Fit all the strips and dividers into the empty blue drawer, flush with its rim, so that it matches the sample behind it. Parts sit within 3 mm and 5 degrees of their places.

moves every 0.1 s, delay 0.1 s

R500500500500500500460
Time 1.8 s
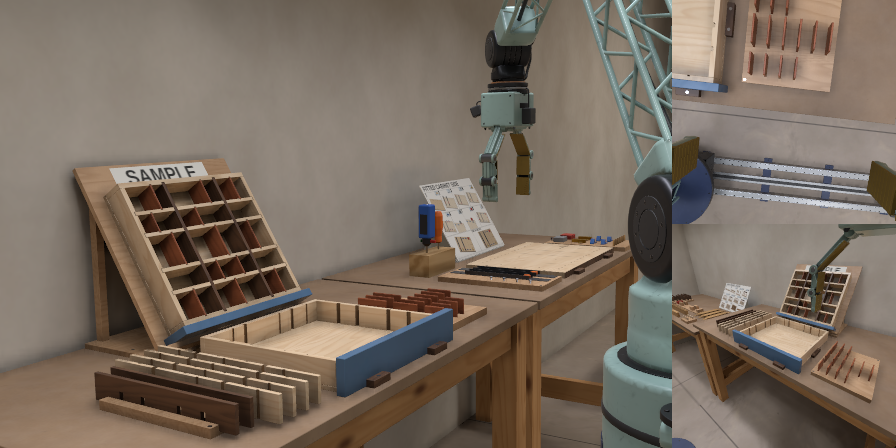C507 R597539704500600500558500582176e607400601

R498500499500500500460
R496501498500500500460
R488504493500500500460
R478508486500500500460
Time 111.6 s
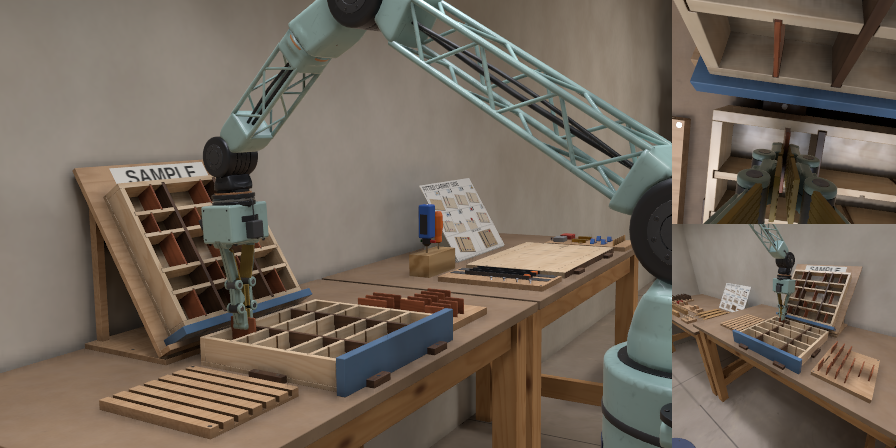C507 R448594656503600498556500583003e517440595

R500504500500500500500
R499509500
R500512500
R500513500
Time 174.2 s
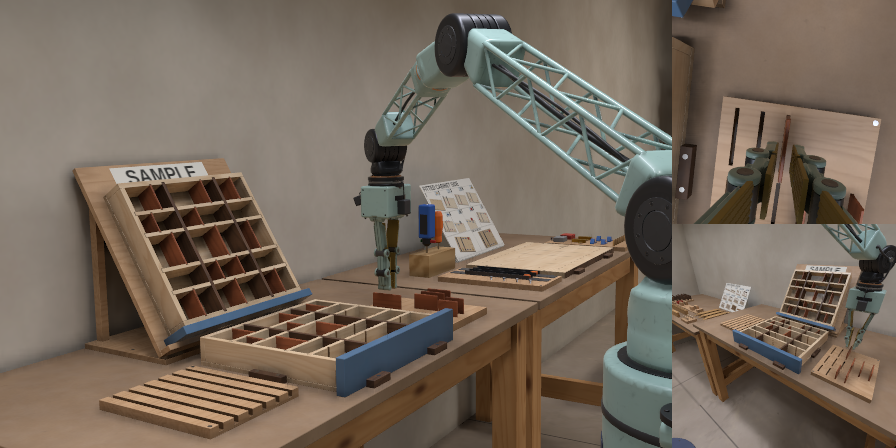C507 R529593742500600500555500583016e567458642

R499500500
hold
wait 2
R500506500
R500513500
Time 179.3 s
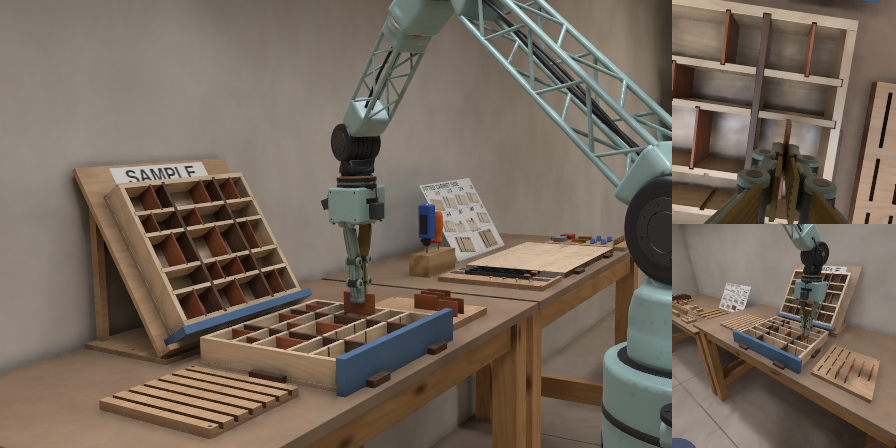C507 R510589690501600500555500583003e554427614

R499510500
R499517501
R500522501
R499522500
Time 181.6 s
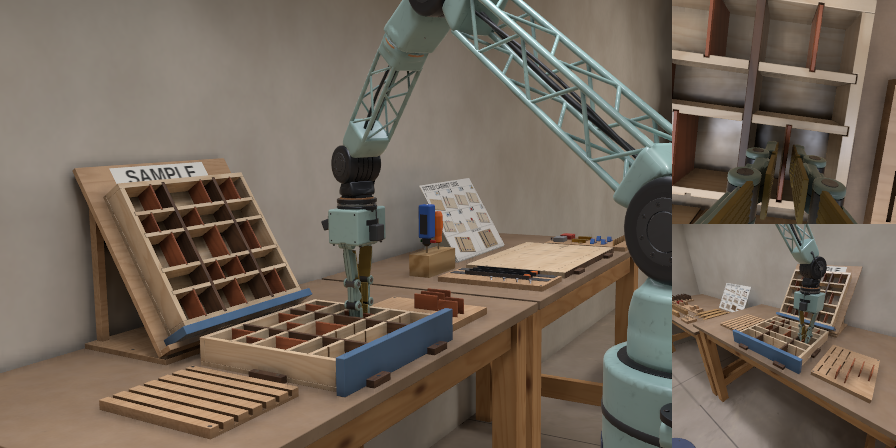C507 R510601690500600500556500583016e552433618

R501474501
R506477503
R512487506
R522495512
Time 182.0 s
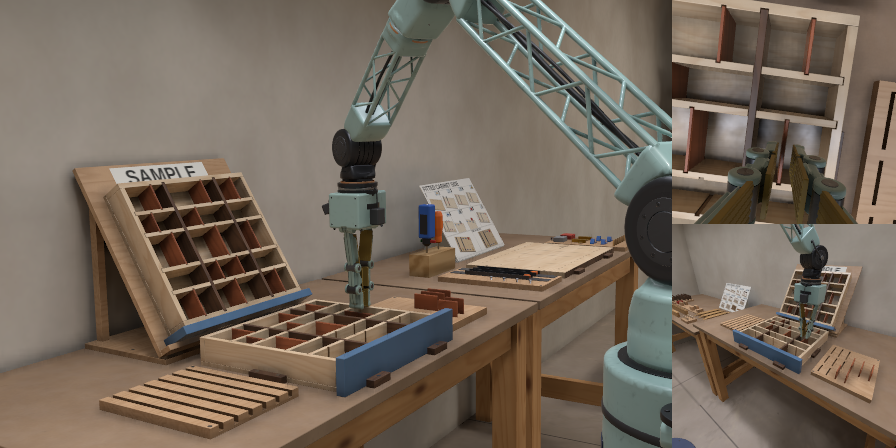C507 R511591690500600500556500583016e555428614

R532498516
R541500521
R544501522
R545501523
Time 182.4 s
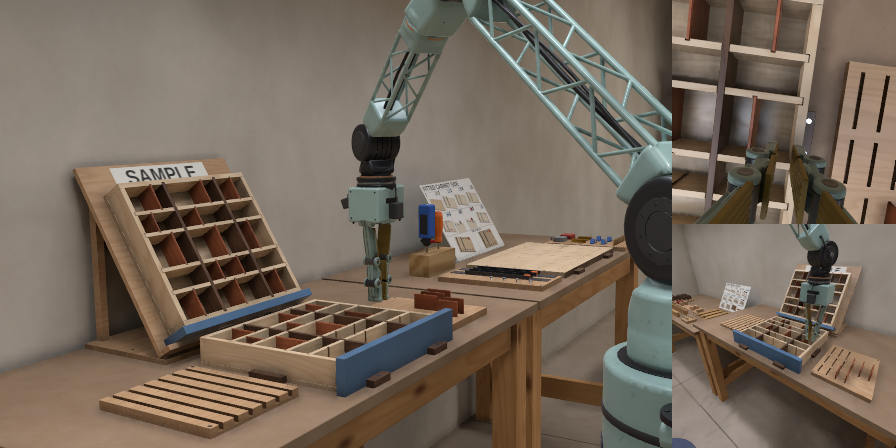C507 R524590697500600500556500583016e562427618

R545500523
R546500523
R545500523
R543501523
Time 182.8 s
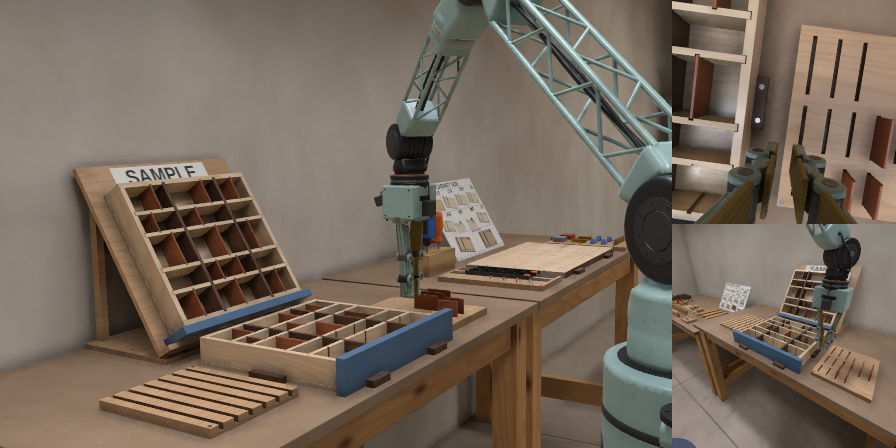C507 R543590707499600499556501583016e574428624

R540503521
R534506516
R525507512
R514505508
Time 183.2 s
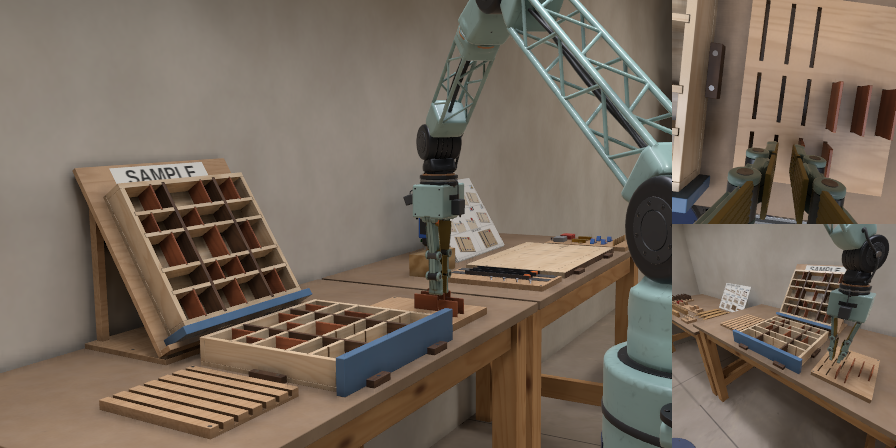C507 R560591717499600499556501583016e584431630

R507502504
hold
hold
hold
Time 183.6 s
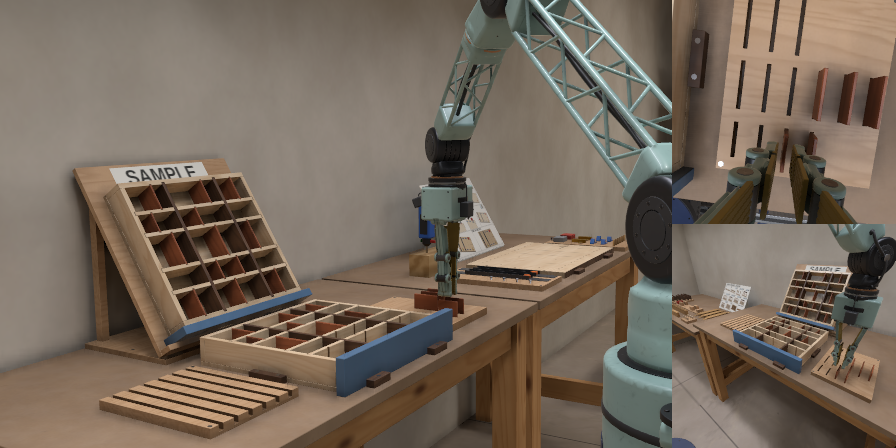C507 R564593719500600499556501583016e586433631

R500507500
R500513499
R500519499
R500519500
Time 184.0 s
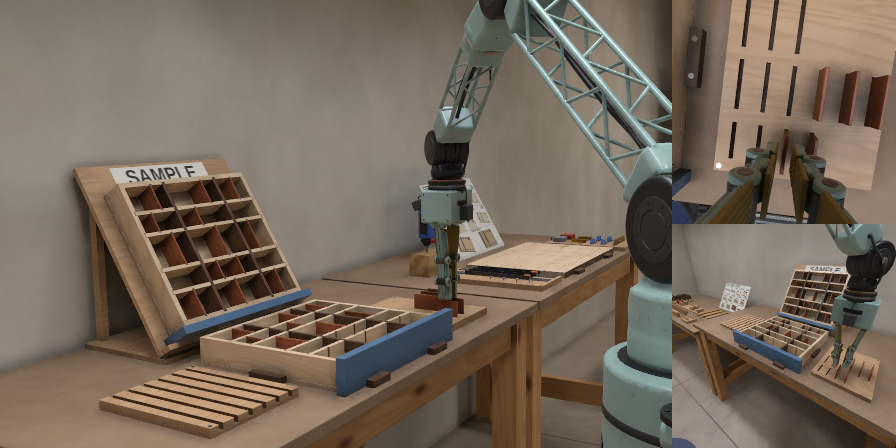C507 R564595719500600500556500583016e586434632

R500514501
R500507500
R500501499
R500501500500500500484
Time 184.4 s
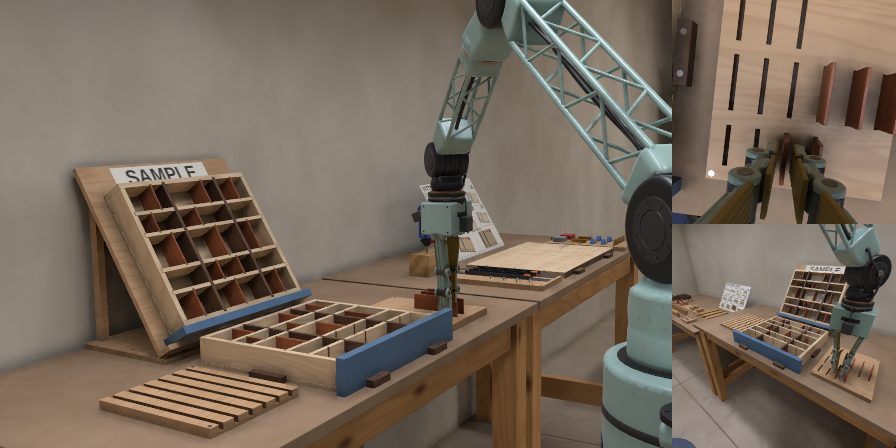C507 R564601719500600499556500583016e585437634

hold
hold
hold
hold
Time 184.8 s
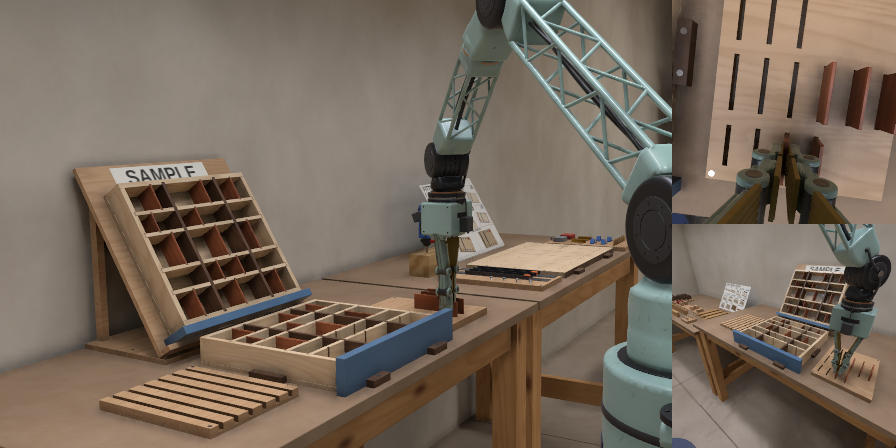C507 R564601719500600499556500583004e585437634

hold
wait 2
R500497500
R500492500
R500481500
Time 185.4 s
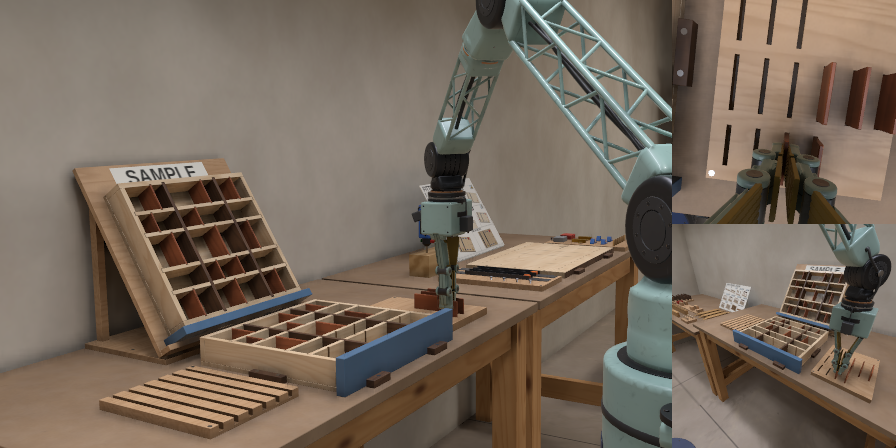C507 R564601719500600500556500583003e585437634

R500472500
R500467499500500500500
R498469498
R493478492
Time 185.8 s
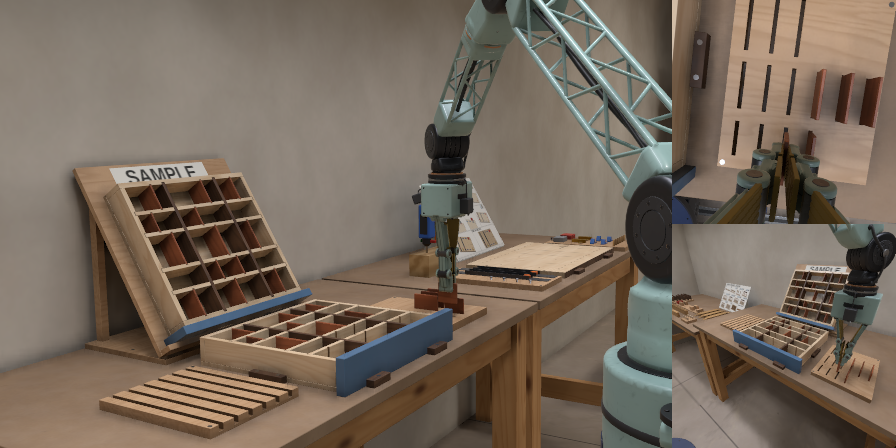C507 R564589719500600501556499583003e586431630

R486489485
R478496476
R471498468
R467500463
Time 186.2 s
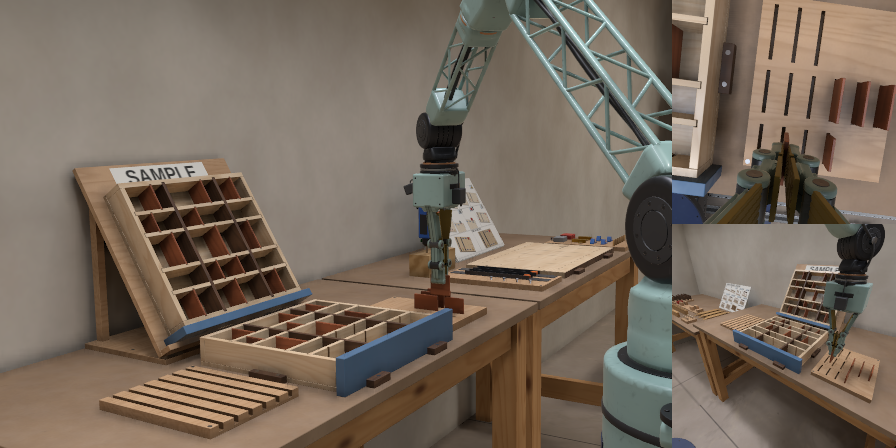C507 R557584710500600501556499583003e584425624

R465500462
R466500462
R466499462
R466500462
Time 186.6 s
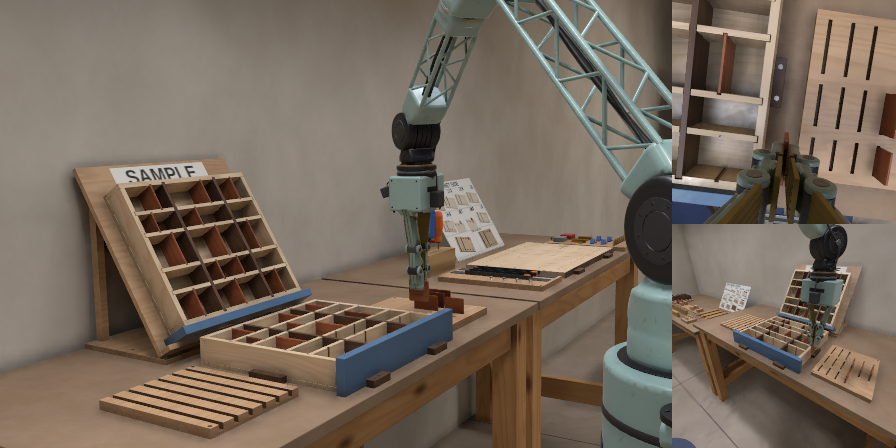C507 R543584694501600501556498583003e575418615

R465500462
R466500462
R466500462
R466500462
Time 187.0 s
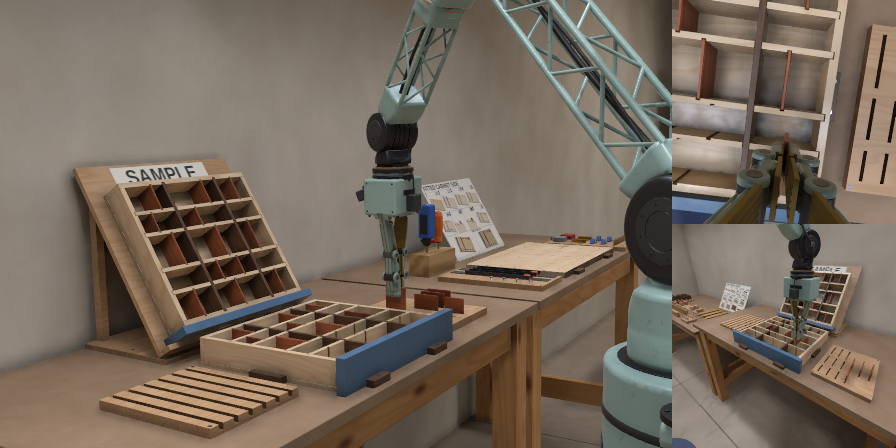C507 R528584677501600501556498583003e566414606

R465500462
R465500462
R466500462
R469499465
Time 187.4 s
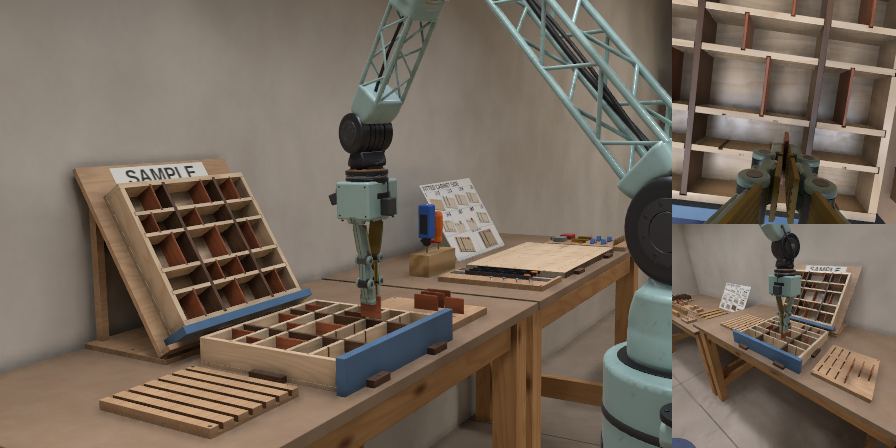C507 R514584660501600501556498583003e557410596

R472500470
R478501476
R485503483
R492504490
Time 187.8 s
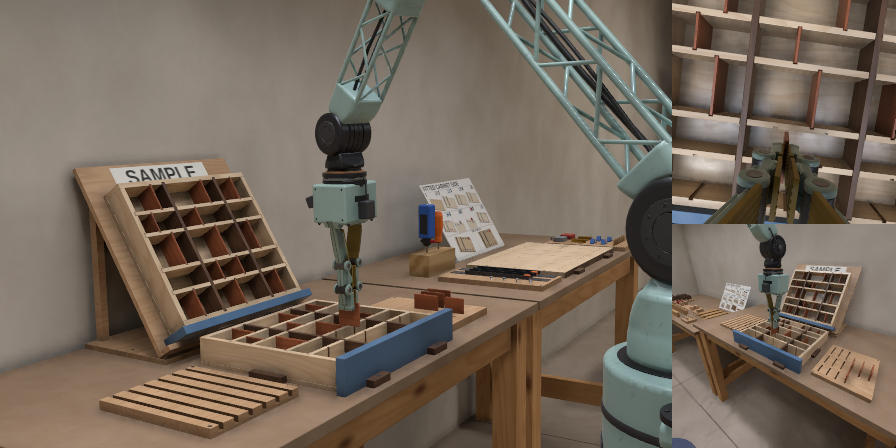C507 R503584648501600501556498583003e550409589

R496505496
R499506499
R500506500
R500506500
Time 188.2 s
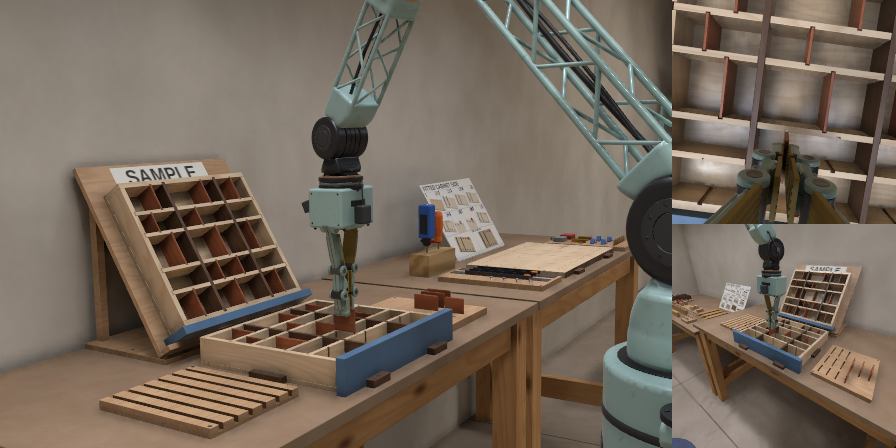C507 R502586646501600500556500583003e548410589

R500505501
R500505501
R500505500
hold
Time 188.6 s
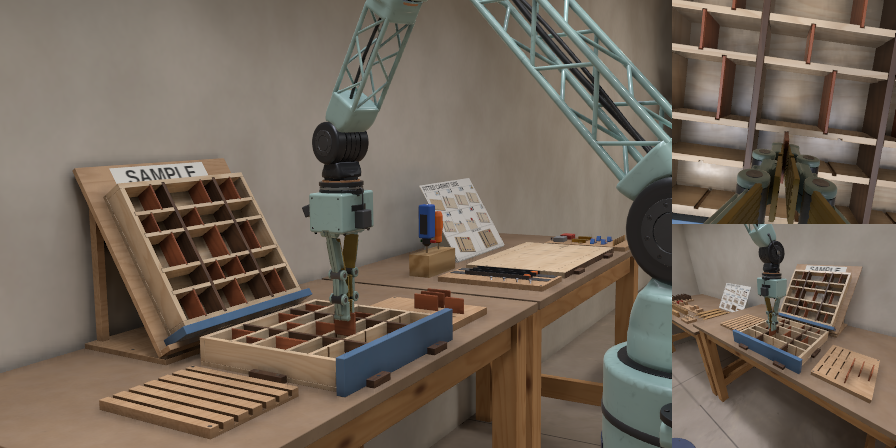C507 R502589646500600500556500583003e547411590

R500501500
R500500500
hold
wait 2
R500504500
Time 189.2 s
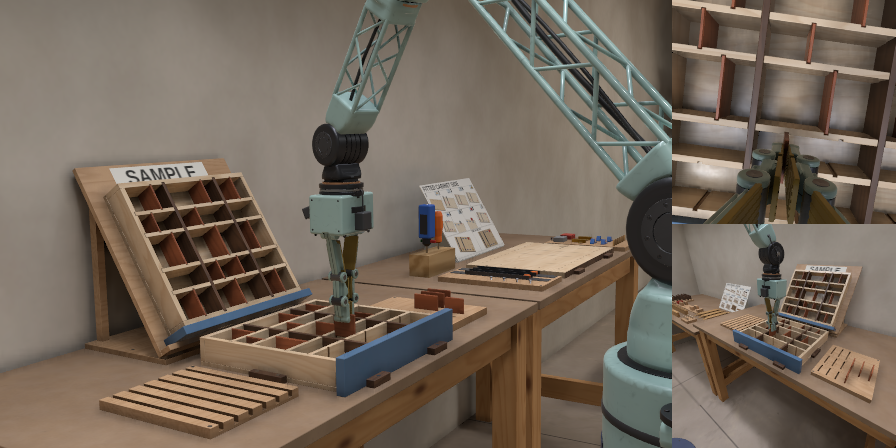C507 R501589646500600500556500583003e547411590

R500509500
R500516500
R500520500
R500519500
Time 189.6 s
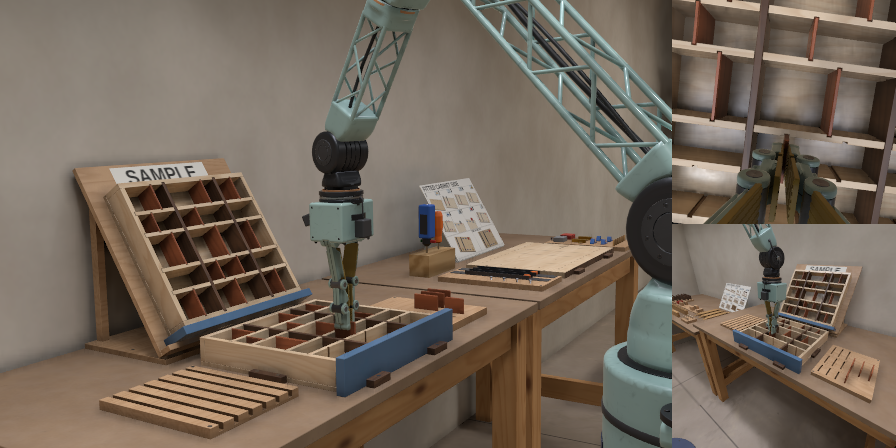C507 R502594646501600500556500583003e546414592

R500515500
R500509500
R500504500
hold
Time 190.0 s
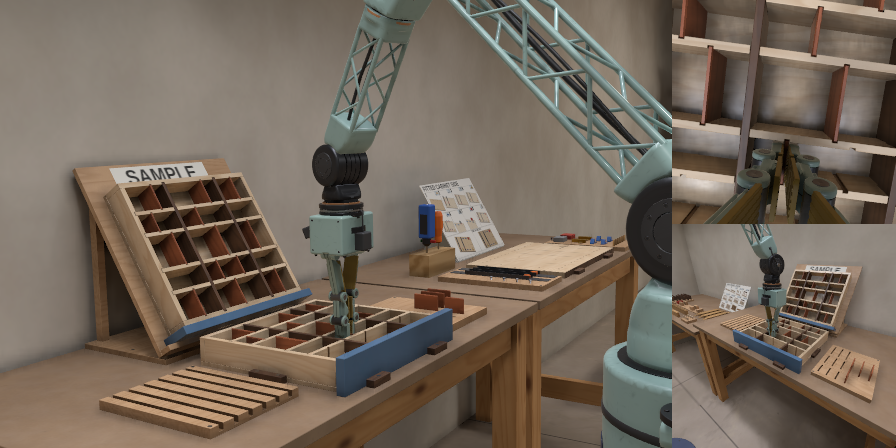C507 R501599646501600500556500583003e543417595

hold
R500502500500500500510
hold
hold
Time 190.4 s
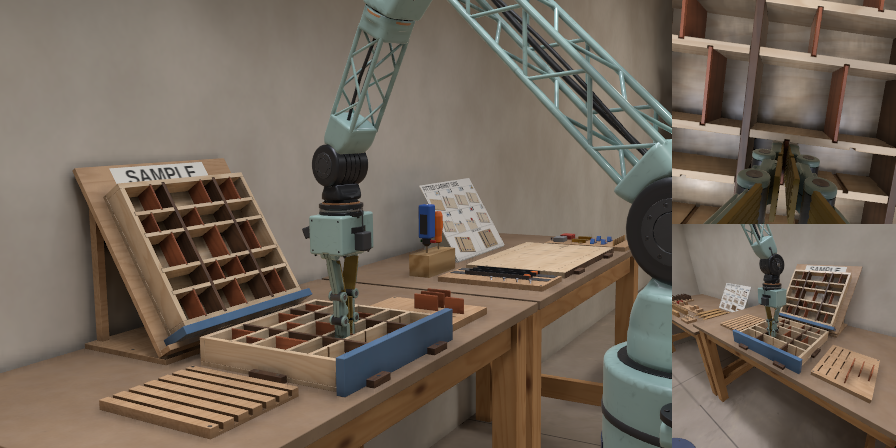C507 R501599646501600500556500583003e543417595

hold
hold
hold
R500498500
